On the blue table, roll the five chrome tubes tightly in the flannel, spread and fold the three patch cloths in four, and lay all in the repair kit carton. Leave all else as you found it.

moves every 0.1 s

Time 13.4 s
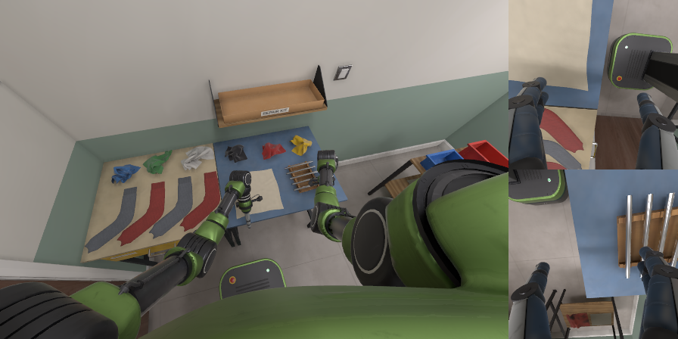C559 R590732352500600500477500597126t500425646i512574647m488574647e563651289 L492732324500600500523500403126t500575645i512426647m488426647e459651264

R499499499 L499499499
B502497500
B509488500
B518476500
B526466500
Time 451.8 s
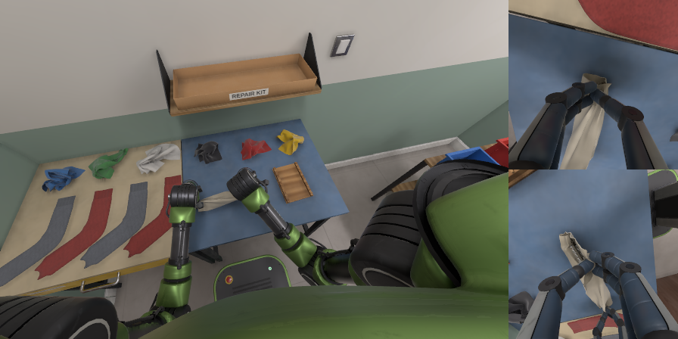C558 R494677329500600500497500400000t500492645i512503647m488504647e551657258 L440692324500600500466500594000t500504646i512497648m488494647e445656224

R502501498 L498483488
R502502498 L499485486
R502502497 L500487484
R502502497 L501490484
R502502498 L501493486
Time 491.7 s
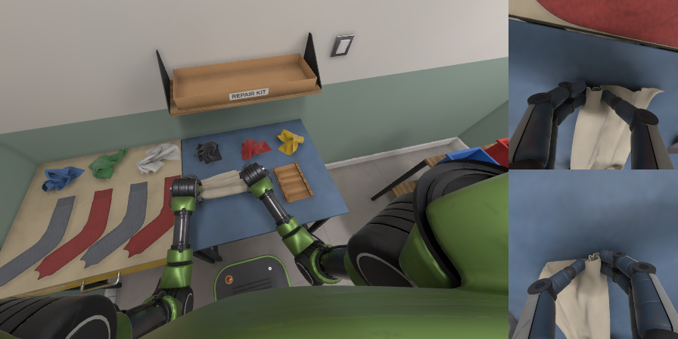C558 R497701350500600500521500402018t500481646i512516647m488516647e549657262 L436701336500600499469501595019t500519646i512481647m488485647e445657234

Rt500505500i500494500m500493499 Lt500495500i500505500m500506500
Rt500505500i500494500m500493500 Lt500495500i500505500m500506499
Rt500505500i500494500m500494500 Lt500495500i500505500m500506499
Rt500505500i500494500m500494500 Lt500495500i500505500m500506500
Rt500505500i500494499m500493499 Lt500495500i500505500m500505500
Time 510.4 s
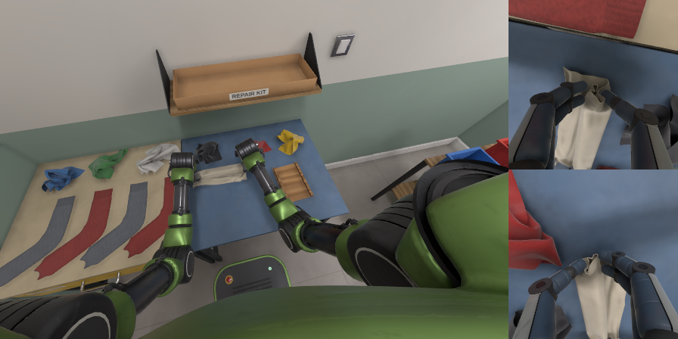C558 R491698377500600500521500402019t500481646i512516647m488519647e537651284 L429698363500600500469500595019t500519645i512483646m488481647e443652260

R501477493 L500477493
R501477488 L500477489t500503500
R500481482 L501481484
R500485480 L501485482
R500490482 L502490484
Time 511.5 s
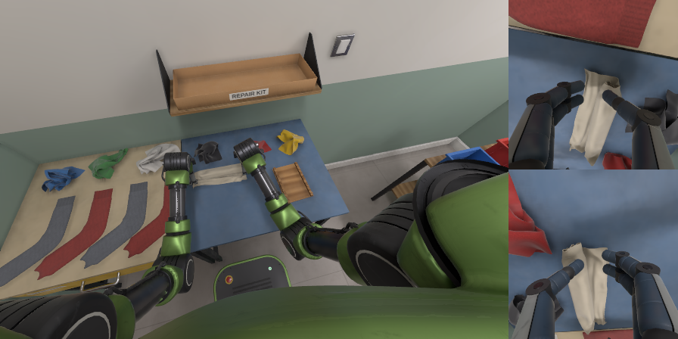C558 R491688368500600500521500402026t500478646i512521647m488521647e539653279 L430688355500600500469500595026t500522645i512479646m488479647e443654255

Rt500505500i500496500m500495500 Lt500496500i500504500m500504500
R498500498501500500500i500495500 L504499499501501500500i500505500m500505500
R495500497502500501500t500506500i500495500m500495500 L508500499502501500500t500496500m500505500
R491501495503500501500t500506500i500495500m500495500 L513501499503501501500t500496500i500505500m500505500
R489501493504500501500t500506500i500495500m500495500 L517501499504501501500t500496500i500505500m500505500
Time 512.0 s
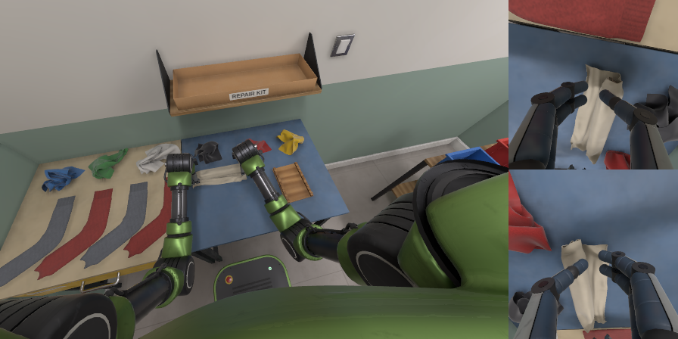C558 R489689367499600503521503402013t500485646i512515647m488515647e539653278 L433689355499600502470498595015t500517645i512485647m488485647e444654253

R486502492506500501500t500506500i500495500m500495500 L521502500505502502500t500496500i500505500m500505500
R484502492507500502500t500506500i500495500m500494500 L523502500507502502500t500496500i500505500m500505500
R483504492507500502500t500506500i500495500m500494500 L524504500507502502500t500496500i500505500m500505500
R483504492508500502500t500505500i500495500m500494500 L523505500508502502500t500496500i500505500m500505500
R484506492509500502500t500504500i500494500m500495500 L523507500509502502500t500496500i500505500m500505500
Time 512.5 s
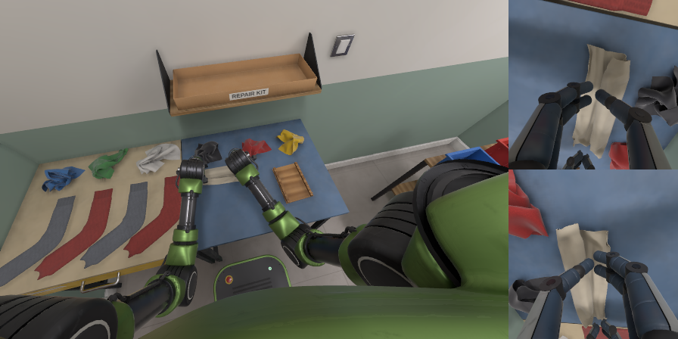C558 R482690365497599513521513403000t500493646i512508647m488507647e539654274 L442690356496599512473487596002t500511645i512492647m488492647e446655248

R485507492510500503500t500502499i500498499m500498499 L521508500510503502500t500496500i500505500m500505500
R489510494510500503500t500506497i500496498m500495498 L516510500510503502500t500496500
R493512496509500502500t500508496i500495497m500494497 L510512500509502502500t500499500i500501500m500501500
R496516499t500511495i500492497m500491497 L505516501506501502500t500496498i500504498m500504498
R498517501503500501500t500504499i500497499m500496499 L502517502503501501500t500493497i500506497m500507497
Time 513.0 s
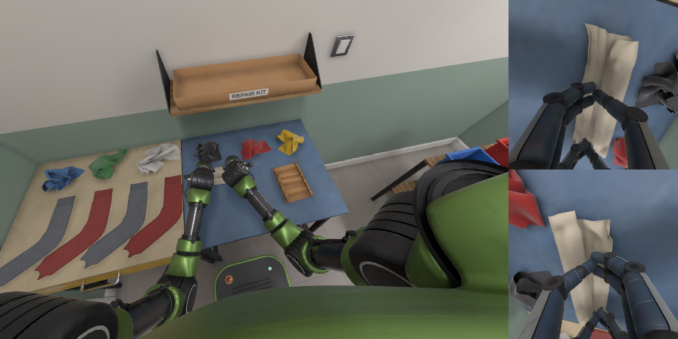C558 R477695364495597525521526406000t500497644i512505646m488504646e541655269 L448696357494597524477475594000t500507645i512496646m488496646e446656241

R499515502t500501500i500499500m500498500 L500516502t500490495i500509496m500509496
R500512502 L499512502t500494497i500505498m500505498
Rt500501499m500499499 L500506501t500499500i500501500m500501500
R500502500i500499500
hold
Rt500502499i500498499m500498499
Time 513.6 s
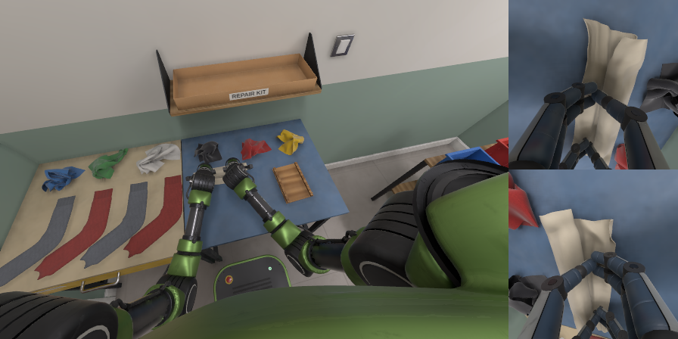C558 R477699364494596526520526406000t500496645i512505646m488505646e542655269 L447700357494597525477474594000t500506645i512497646m488497646e446656241

Ri500498499
hold
R500500500 L500500500
R500501500 L500501500
R500503501 L500503500
R500504501 L500504500
R500504501 L500504501
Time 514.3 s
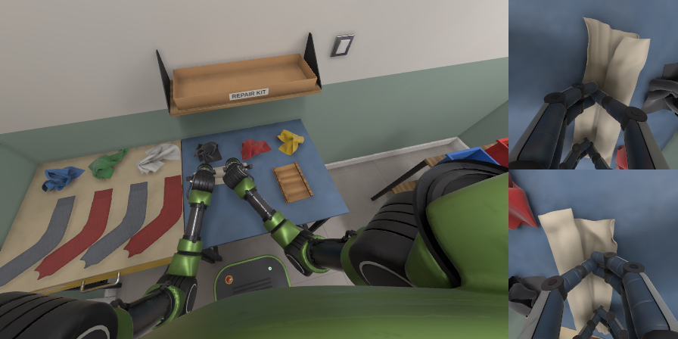C558 R477701365494596526520526406000t500496645i512505646m488505646e541655269 L447701358494597525477475594000t500506645i512497646m488497646e446656241

R500504501t500506497i500496498m500495498 L500504501
R500503501t500510496i500493497m500492497 L500503500
R500503501t500510496 L500503500t500497499i500503499m500503499
Rt500509496 Lt500493496i500506497m500506497
Lt500491495i500508496m500508496
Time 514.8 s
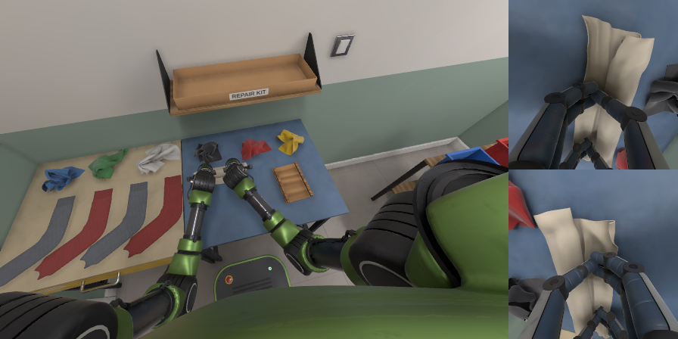C558 R477702366494596526520526406000t500498644i512504646m488504646e541655270 L447703358494597525477475594000t500505644i512498646m488498646e446656242

Lt500491496i500507497
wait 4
R500499498 L500499499
Rt500504497i500497498m500496497 L500499498t500496498i500503498m500503498
R501498497t500495500i500504500m500504499 Lt500504500i500495500m500495500
Rt500488501i500509501m500509500 L501498498t500510501i500489501m500489501
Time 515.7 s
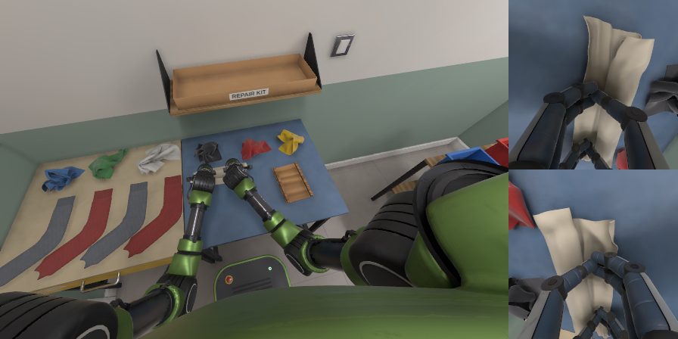C558 R477702365494596526520526406000t500496644i512506645m488505645e541655270 L447702358494597525477474594000t500506644i512496646m488496645e446656242

R501498497t500488502i500509501m500509501 L501498498i500489501m500489501
Rm500507501 Lt500507501
L501499498i500494501m500494501
R501499498 Li500495501
Ri500503501 L501500498i500495501m500496501
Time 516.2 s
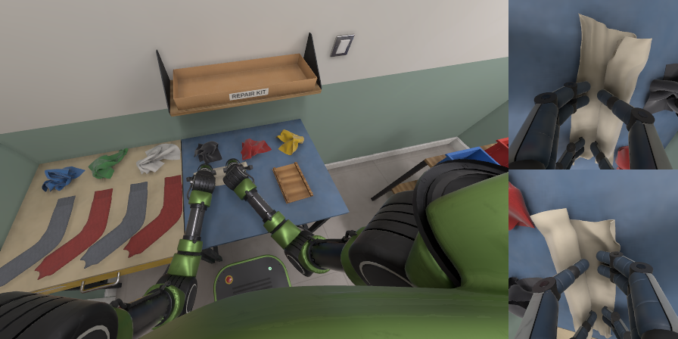C558 R477702365494596526520526406011t500485646i512513646m488513646e542655269 L447702358494597525477474594010t500514645i512487646m488487646e446656241

L500500498i500495501m500496501
hold
Lm500496501
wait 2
R500499498498499499500t500492499i500511500m500508500 L501501498498500499500t500509501i500488501m500488501
R500499497496499499500i500513500 L501500497496500499500i500486500m500486500
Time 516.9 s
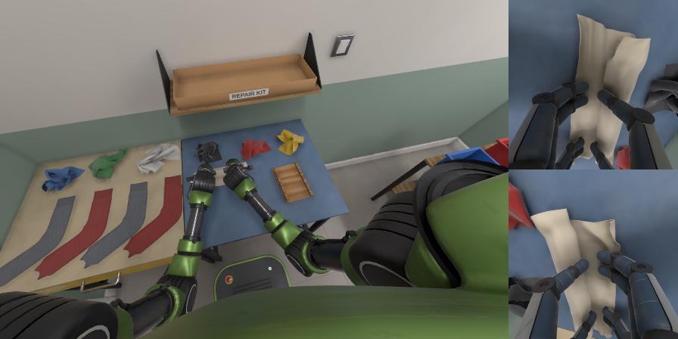C558 R477702364494597525521526406014t500484646i512515646m488514646e542655269 L447702358494597525477475594013t500516645i512485646m488485646e446656241

R500499497495499499500i500514500 L501501497495500499500t500508500i500486500m500486500
R501500497495499499500m500505501 L500501497495500499500t500505500i500488501m500488501
R501500497495499499500t500497501i500508501 L500501497495500499500t500504500
R501500497495499499500 L501501496495500499500t500501500m500493501
Rt500501500i500502501m500499500 Lt500495499i500501500m500502500
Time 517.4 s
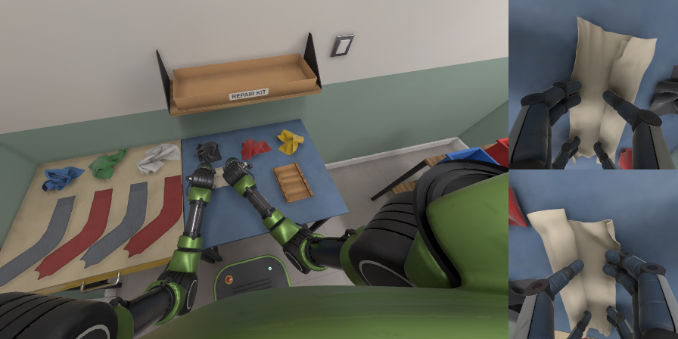C558 R477701363495598518523518404029t500477645i512525646m488521647e540655271 L448701357496598518477482596030t500522645i512475646m488475646e446656244

R501501498498500499500t500505499i500497500m500496499 Lt500489497i500508499m500508499
Rt500508497i500493499m500493498 Lt500484494i500513497m500513497
R500500500t500507498 Lt500487495
Rt500496501i500499501m500504500 Lt500510503i500497502m500497502
Ri500501502m500506502
